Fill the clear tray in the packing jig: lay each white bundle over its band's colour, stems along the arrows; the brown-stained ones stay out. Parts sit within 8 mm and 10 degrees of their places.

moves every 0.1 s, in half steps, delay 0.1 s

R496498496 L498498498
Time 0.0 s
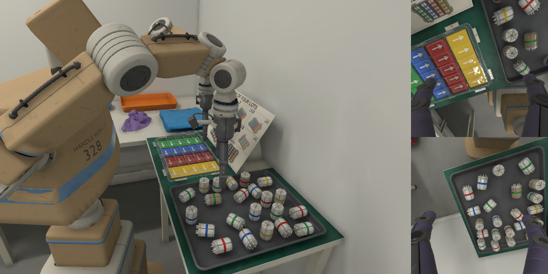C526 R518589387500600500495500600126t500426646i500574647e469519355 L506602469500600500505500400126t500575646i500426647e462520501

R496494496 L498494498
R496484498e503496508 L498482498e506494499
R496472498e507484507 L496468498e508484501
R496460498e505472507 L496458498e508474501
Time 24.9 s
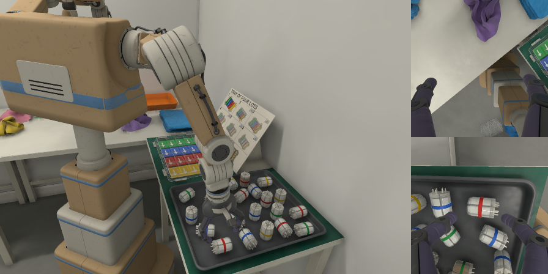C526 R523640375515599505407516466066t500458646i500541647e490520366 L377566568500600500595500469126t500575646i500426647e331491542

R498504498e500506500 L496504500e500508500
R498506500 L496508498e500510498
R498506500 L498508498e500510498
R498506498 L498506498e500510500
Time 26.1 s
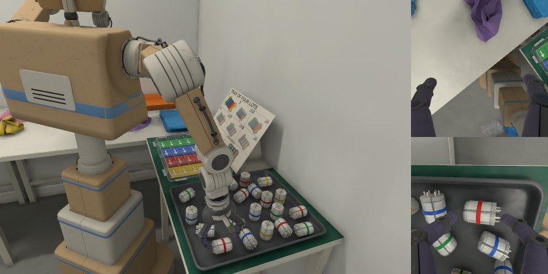C526 R523646375515599505407516466066t500458646i500541647e490526366 L377572568500600500595500469126t500575646i500426647e331497542

R498504498e500506500 L498506498e500508500
R500502498 L498504498
R498502500 L496502498
L496502498
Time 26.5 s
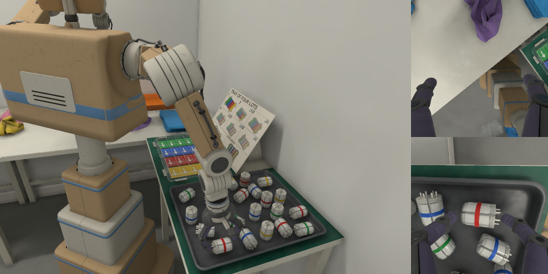C526 R523648375515599505407516466066t500458646i500541647e491527366 L377573568500600500595500469126t500575646i500426647e331498542

R498500498e498504500 Le500504500
R498500498
hold
L498498498
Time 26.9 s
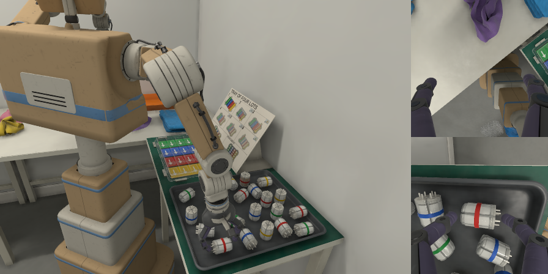C526 R523648375515599505407516466066t500458646i500541647e490527366 L377574568500600500595500469126t500575646i500426647e331498542

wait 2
Rt500501500i500499500
Rt500505500i500495500
hold
Rt500505500i500495500
Rt500505500i500495500
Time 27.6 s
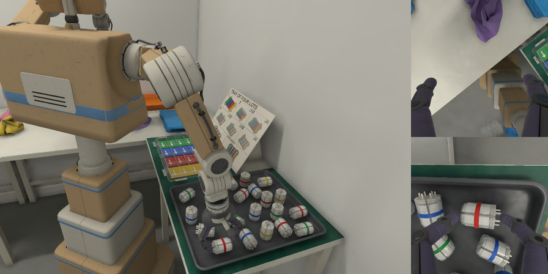C526 R523648375515599505407516466058t500463646i500537647e490527366 L377574568500600500595500469126t500575646i500426647e331498542

Rt500505500i500495500
Rt500505500i500495500
Rt500501500i500499500
Rt500504499i500493499
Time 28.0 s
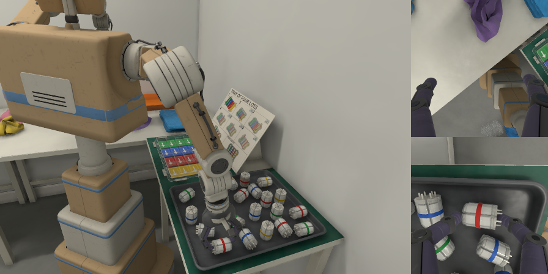C526 R523648375515599505407516466049t500467646i500533647e490527366 L377574568500600500595500469126t500575646i500426647e331498542

Rt500508498i500487497
Rt500510497i500484496
hold
Rt500511498i500485497
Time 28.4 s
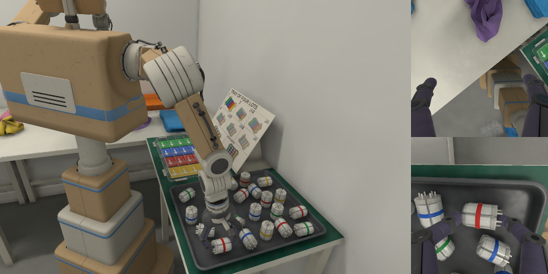C526 R523648375515599505407516466046t500469646i500531646e490527366 L377574568500600500595500469126t500575646i500426647e331498542

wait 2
R498496498 L496496498
R498486498e500488500 L496486498e500488500
R498468500e500472500 L498470498e500472500
R498458500e500460500 L498458500e502460500
R496458498e500460500 L496460500e500462500
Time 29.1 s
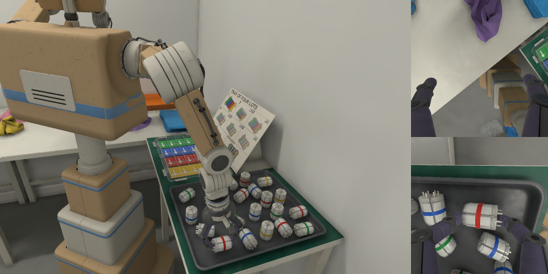C526 R523644375515599505407516466046t500469646i500531646e490522366 L377569568500600500595500469126t500575646i500426647e331493542

R498468498e500470500 L496470498e500470500
R498484498e500484500 L496484498
hold
L498498498
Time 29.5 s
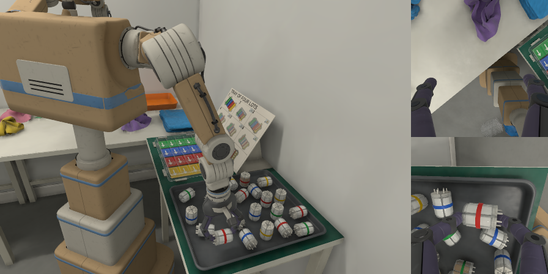C526 R523639375515599505407516466046t500469646i500531646e491518366 L377564568500600500595500469126t500575646i500426647e331489542

hold
hold
R496476500
R497458508500498500500e511458511
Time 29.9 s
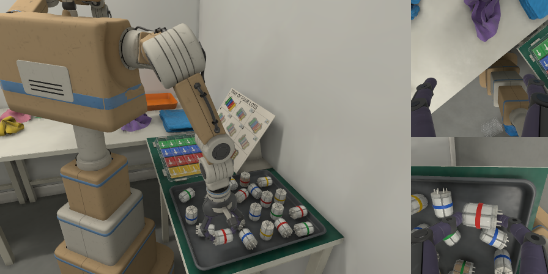C526 R523637375515599505407516466046t500469646i500531646e490516366 L378564568500600500595500469126t500575646i500426647e331489542

R499458546500484500500e550446531
R500468591498468502500e580454547
R499482617498460504500e582478549
R499494627498458504500e573500544
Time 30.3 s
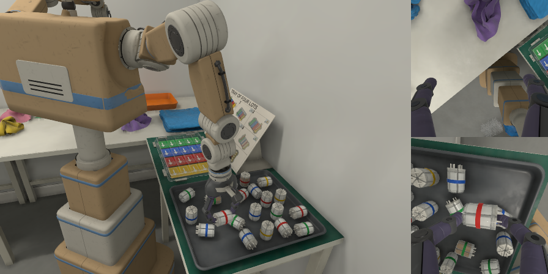C526 R523631396512599507417514445046t500469646i500532646e504507375 L378564568500600500595500469126t500575646i500426647e331489542

R499498629498456504500e572516546
R497496631498456502500
R495496629498456502500
R493498628498456502500
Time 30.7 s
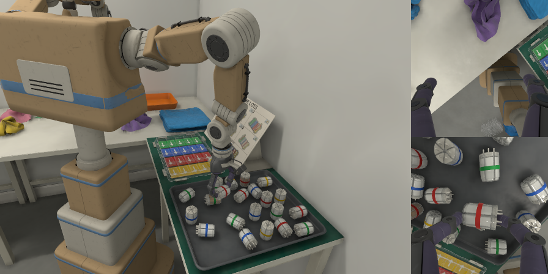C526 R523631425507599508440511421046t500469646i500532646e520512386 L377564568500600500595500469126t500575646i500426647e331489542

R489498632496454502500
R487498628496456502500
R485496629496458502500
R481496629496456502500
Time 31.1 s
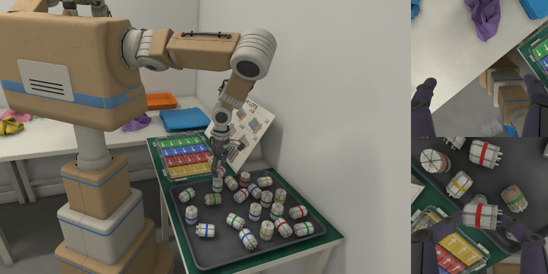C526 R521631449502600507465508407046t500469646i500532646e535524406 L377564568500600500595500469126t500575646i500426647e331489542

R479496629496456500500
R476498628496456498500
R474498628496456498500e507546644
R470496628494456499500e495530650
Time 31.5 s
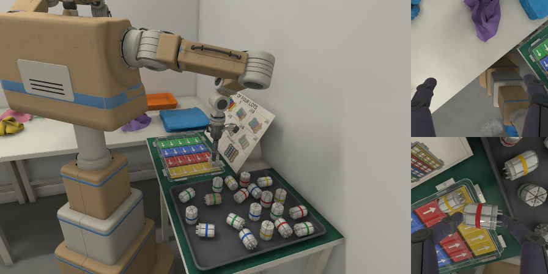C526 R516631478499600505499505400046t500469646i500532646e540536434 L377564568500600500595500469126t500575646i500426647e331489542

R472494624496458498500e480522639
R472498620496458498500e470516626
R476508605498462498500e463514613
R481520581500472498500
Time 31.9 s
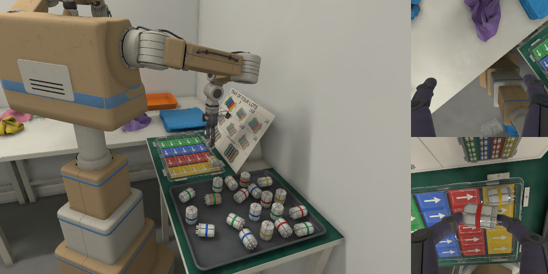C526 R511632504499600501529501404046t500469646i500532646e534540461 L377564568500600500595500469126t500575646i500426647e331489542

R487524544500484498500
R494522515
R498514500
R500504498502500500500
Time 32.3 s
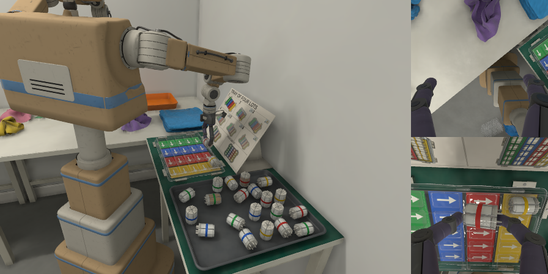C526 R510637510500600500536500407046t500469646i500532646e531543468 L377564568500600500595500469126t500575646i500426647e331489542

hold
hold
R498506498
R498518498
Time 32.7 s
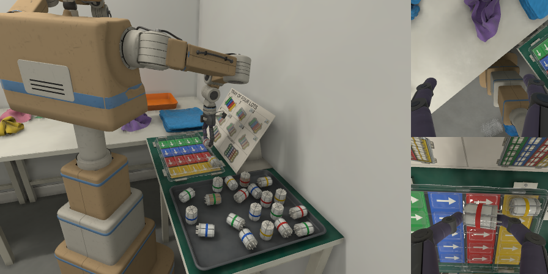C526 R510638510500600500536501407046t500469646i500532646e531543467 L377564568500600500595500469126t500575646i500426647e331489542

R498528498
R498534496
R498530498
R498524498
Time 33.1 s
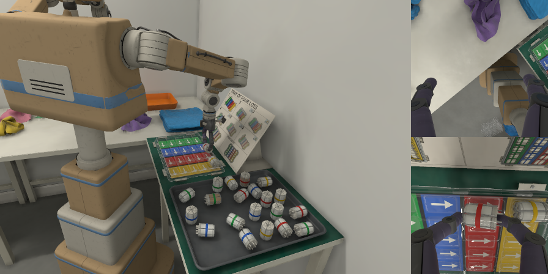C526 R510646510500600500536500407046t500469646i500532646e529547468 L377564568500600500595500469126t500575646i500426647e331489542

R498512498
R498506498
hold
hold
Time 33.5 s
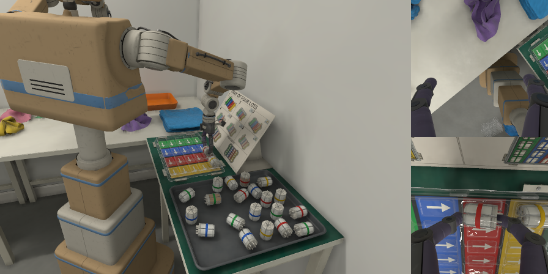C526 R510647510500600501536501407046t500469646i500532646e529548469 L377564568500600500595500469126t500575646i500426647e331489542

hold
hold
hold
R500496496
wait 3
R500498496t500505499i500492499
R499498492t500499500i500499500
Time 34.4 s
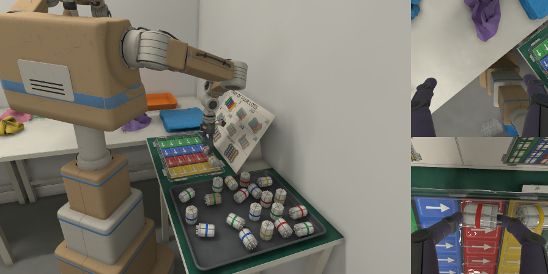C526 R510647510500600501536501407046t500469646i500532646e529548468 L377564568500600500595500469126t500575646i500426647e331489542

R501496490t500498500i500502500
R501494492t500496500i500504500
R499494494t500492500i500509500
R499490494t500492500
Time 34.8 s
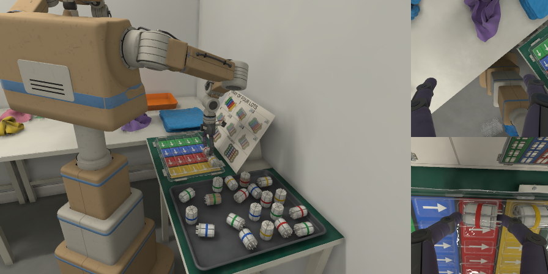C526 R510647509500600501536501407056t500463646i500536647e530548467 L377564568500600500595500469126t500575646i500426647e331489542

R501474494t500495500i500505500
R505458489500502496500
R522448461503514488500
R542448427506526479500
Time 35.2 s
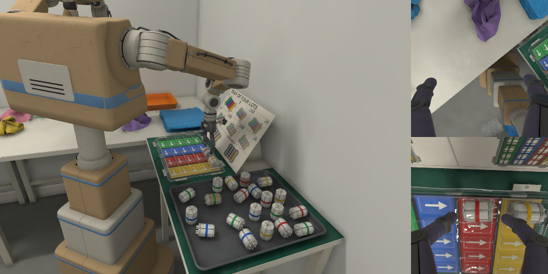C526 R512641507502600501534500406066t500458646i500541647e533544462 L377564568500600500595500469126t500575646i500426647e331489542

R556464405507534473500
R564480394506538467500
R564494392502540466500e513492454
R564498392500540466500e509484473
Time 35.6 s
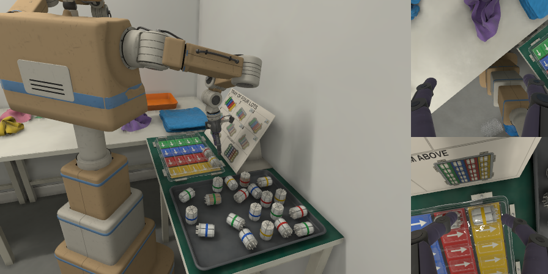C526 R525635486524597503509501400066t500458646i500541647e538540448 L377564568500600500595500469126t500575646i500426647e331489542

R564498394498538466500e503484490
R566498394494540464500e504492500
R566498394492540465500e500506502
R566498394490540467500e496516498
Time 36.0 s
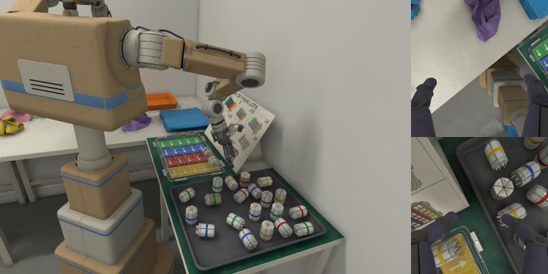C526 R540635463546589491480500402066t500458646i500541647e539539445 L377564568500600500595500469126t500575646i500426647e331489542

R568500392488540467500e494518503
R565500398486538467500e495516513
R558498411485534472500e495516513
R548498426485528478500e495518509
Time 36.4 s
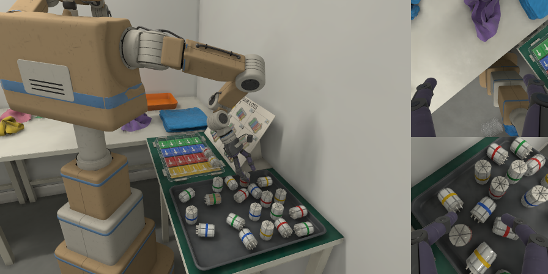C526 R556635438560573466450500413066t500458646i500541647e538541444 L377564568500600500595500469126t500575646i500426647e331489542

R531498450490518485500e495516507
R516496468493512491500e497510506
R506496483e498504504
Re498502504
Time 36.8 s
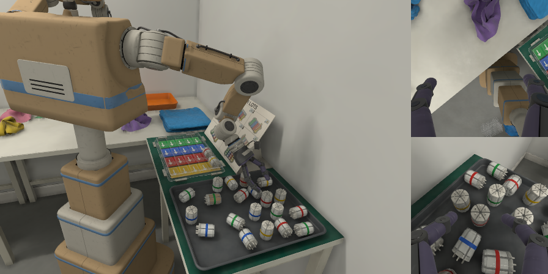C526 R561635430561566456442500419066t500458646i500541647e538543444 L377564568500600500595500469126t500575646i500426647e331489542

hold
hold
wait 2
R500506498t500505500i500495500
R504518496
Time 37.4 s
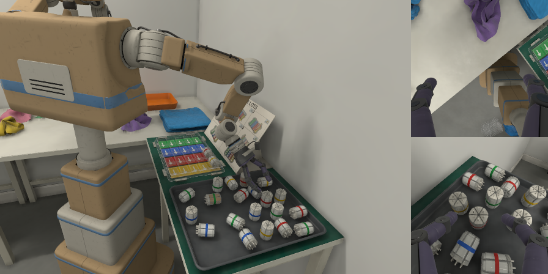C526 R561635430561566456442500419066t500458646i500541647e538544445 L377564568500600500595500469126t500575646i500426647e331489542

R505530493t500505500i500495500
R507534493t500501500i500499500
R507532493t500504499i500494499
R505524493502500500500t500503500i500497500
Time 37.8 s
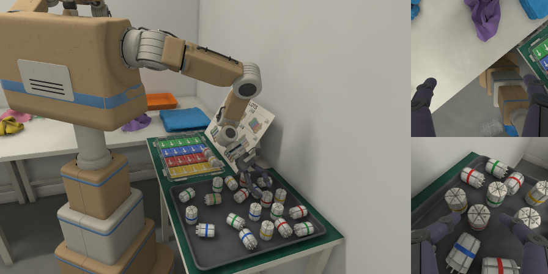C526 R563643429561566456442499419055t500464646i500535647e536548446 L377564568500600500595500469126t500575646i500426647e331489542

R504516496t500504499i500494499
R500508498t500500501i500500501
Ri500501500
hold
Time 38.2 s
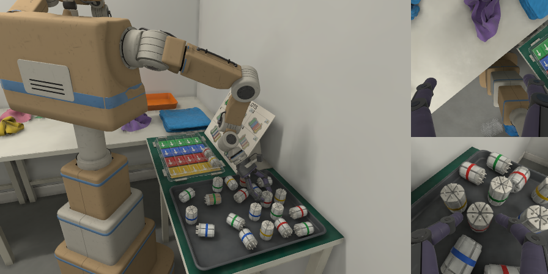C526 R564646428561566456442500419049t500467646i500532647e536549447 L377564568500600500595500469126t500575646i500426647e331489542

R498496498
Rt500501500
Rt500506499i500495500
hold
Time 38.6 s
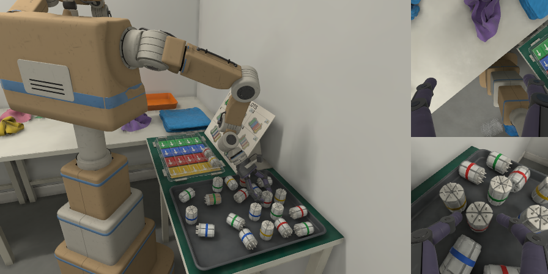C526 R564646428561566456442500419048t500468646i500532646e536549446 L377564568500600500595500469126t500575646i500426647e331489542

Rt500506500i500495500
Rt500504500i500495500
Rt500504500i500495500
Rt500505500i500495500
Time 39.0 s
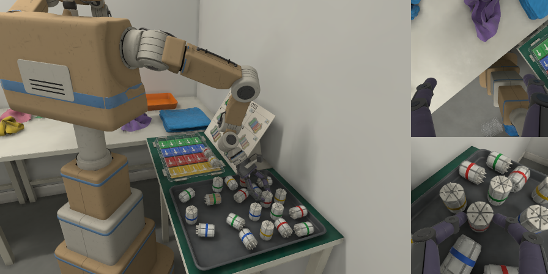C526 R564646428561566456442500419036t500474646i500527647e536549446 L377564568500600500595500469126t500575646i500426647e331489542

Rt500502499i500497499
Rt500506498i500490497
Rt500510497i500483495
Rt500512496i500482494
R498494498t500513496
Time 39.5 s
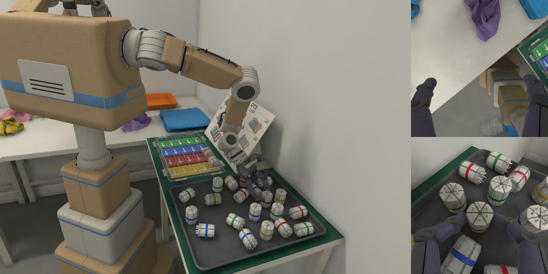C526 R564646428561566456442500419033t500475646i500525646e536549446 L377564568500600500595500469126t500575646i500426647e331489542

R498478498
R496458500
R487434510502502504500
R474416521507506509500e519440470
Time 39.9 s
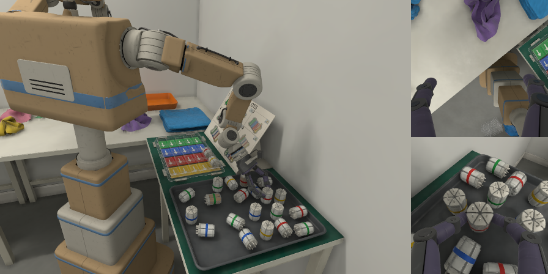C526 R563638429560568457441500419033t500475646i500525646e538544442 L377564568500600500595500469126t500575646i500426647e331489542

R452428542514512518500e516434482
R429450563521516528500e509440495
R416470576526520533500e506456495
R414486578530520535500e503470492
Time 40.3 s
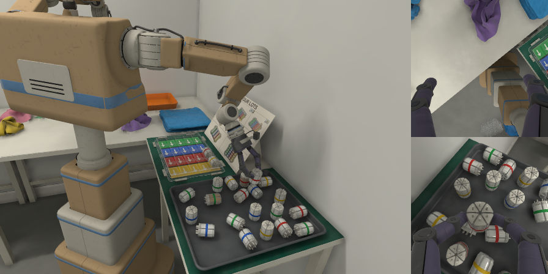C526 R549627442541583463433501426033t500475646i500525646e540531439 L377564568500600500595500469126t500575646i500426647e331489542

R414494578532520533500e501482492
R411494581534520532500
R409496581534520532500
R410496579536520532500
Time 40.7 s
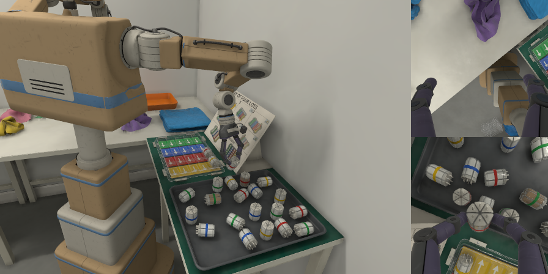C526 R531627460517597481423501436033t500475646i500525646e541529436 L377564568500600500595500469126t500575646i500426647e331489542

R410496579538520530500
R410496579540520530500
R412498577539520528500
R410498579541520525500
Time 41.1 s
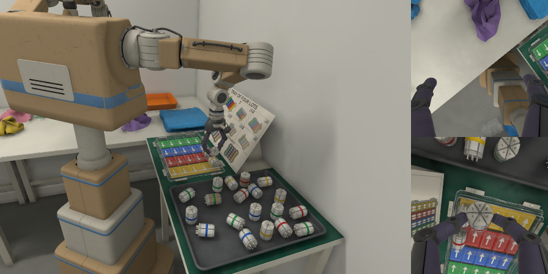C526 R512627478496600508414501448033t500475646i500525646e541530434 L377564568500600500595500469126t500575646i500426647e331489542

R408504579543520523500
R412510575543520521500e498522514
R426522561536516518500
R441536549530512515500
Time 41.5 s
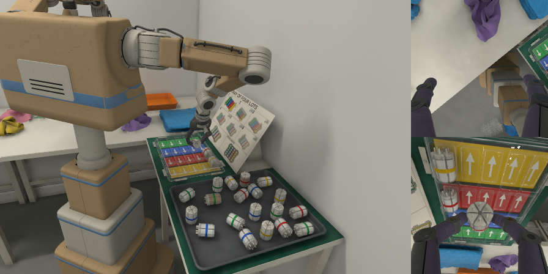C526 R494630495485592537408501461033t500475646i500525646e540535438 L377564568500600500595500469126t500575646i500426647e331489542

R467536526517508508500
R487528508508504503500
R496516498504500502500
hold
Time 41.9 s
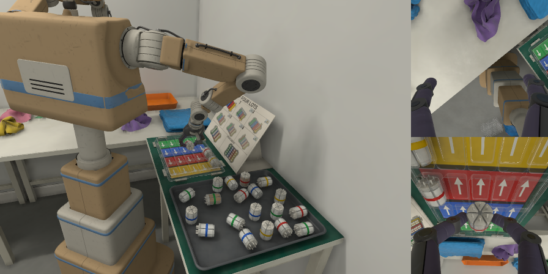C526 R490637498483588544407500464033t500475646i500525646e539541440 L377564568500600500595500469126t500575646i500426647e331489542

R498498498
hold
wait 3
R496498500
hold
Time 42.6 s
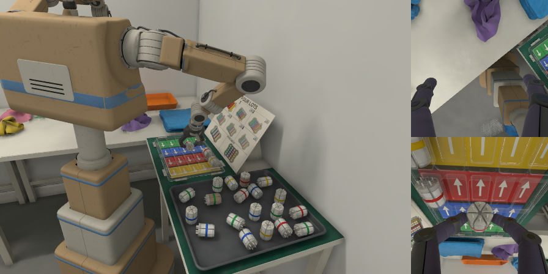C526 R490637498483588545407500464033t500475646i500525646e539541440 L377564568500600500595500469126t500575646i500426647e331489542

hold
hold
R498508498
R498518498
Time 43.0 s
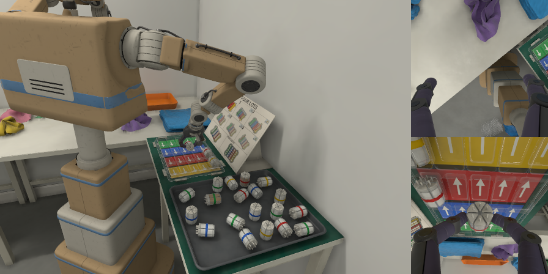C526 R489637499483588545407500464033t500475646i500525646e539541441 L377564568500600500595500469126t500575646i500426647e331489542

R498528498e495522507
R498532498
R498530498
R498524498
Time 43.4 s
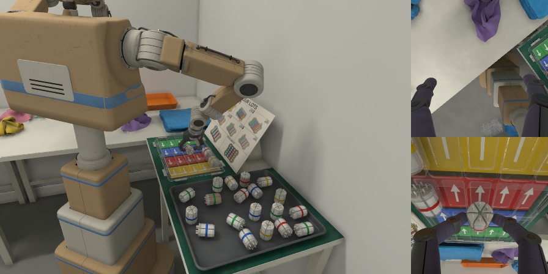C526 R489645499483588544407500464033t500475646i500525646e538546442 L377564568500600500595500469126t500575646i500426647e331489542

R498514498
R498506496
hold
R498498498
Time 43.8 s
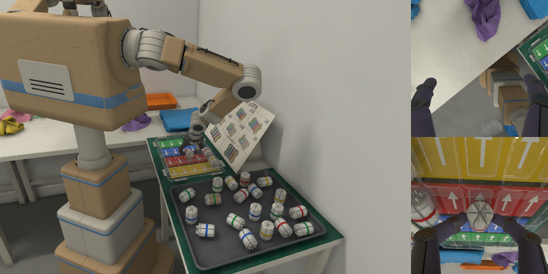C526 R489648498483588545407500464033t500475646i500525646e537548443 L377564568500600500595500469126t500575646i500426647e331489542

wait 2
R500498498t500506499i500491498
Rt500501500i500499500
Rt500498500i500502500
R498492498t500496500i500504500
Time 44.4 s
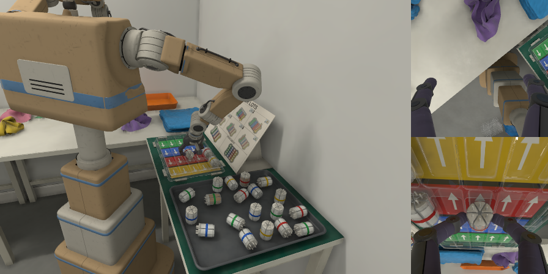C526 R490648498483588545407500464035t500474646i500526646e537547443 L377564568500600500595500469126t500575646i500426647e331489542

R498478498t500493500i500507500
R501460494500502500500i500506500
R519442474500512498500
R541434451498522496500
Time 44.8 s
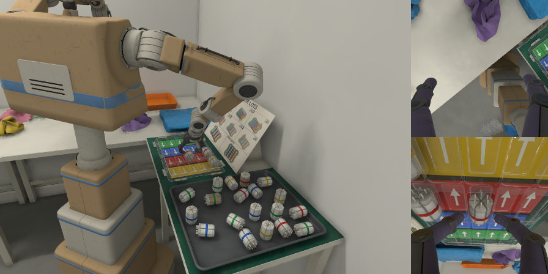C526 R492640496485588545405501468049t500467646i500532646e539543437 L377564568500600500595500469126t500575646i500426647e331489542

R560450431495532494500
R577470415493540495500
R584488408493544495500
R584496410493544493500
